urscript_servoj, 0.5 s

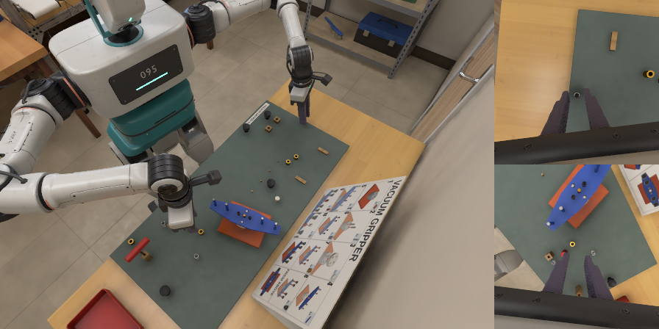R joints 107 33 -100 93 -76 88 1, 482 -144 153, 0 0 -100, 85 -52 0, 32. L joints 94 87 -102 121 -105 77 -119, 393 419 49, 19 9 -98, 42 -91 0, 30. Torso joints 336. Base. Camera 774 -196 863, -39 33 -86, 67 74 -2
servoj([1.8629, 0.5690, -1.7443, 1.6263, -1.3290, 1.5429, 0.0092]) # right
rq_move(192) # right
servoj([1.6486, 1.5147, -1.7845, 2.1173, -1.8246, 1.3463, -2.0685]) # left
rq_move(196) # left
set_torso([0.336])
set_base([0.000, 0.000, 0.0000])

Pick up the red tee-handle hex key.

servoj([1.8834, 0.8140, -1.7462, 1.7888, -1.3515, 1.5783, -0.4338]) # right
servoj([1.6476, 1.5135, -1.7854, 2.1177, -1.8269, 1.3459, -2.0663]) # left
set_base([0.000, 0.000, -0.0003])
